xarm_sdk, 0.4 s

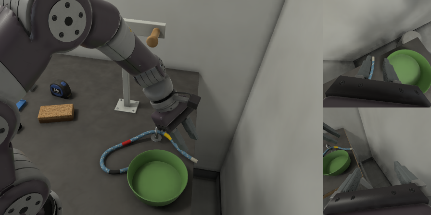R 438 104 937, 49 70 -51, 83 -56 4, 94. L 398 403 935, 50 -20 -84, -69 -68 -24, 35. Camera 283 -26 1422, 6 76 -65, 100 -3 6
right.set_servo_cartesian([438.3, 104.5, 936.7, 176.0, -59.0, 59.6])
right.set_gripper_position(850)
left.set_servo_cartesian([398.4, 403.2, 935.0, -163.9, -28.6, -53.4])
left.set_gripper_position(317)

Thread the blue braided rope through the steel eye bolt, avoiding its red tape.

right.set_servo_cartesian([438.5, 104.8, 936.6, 176.0, -59.1, 59.7])
left.set_servo_cartesian([398.0, 402.6, 936.3, -164.6, -28.8, -53.1])
left.set_gripper_position(344)
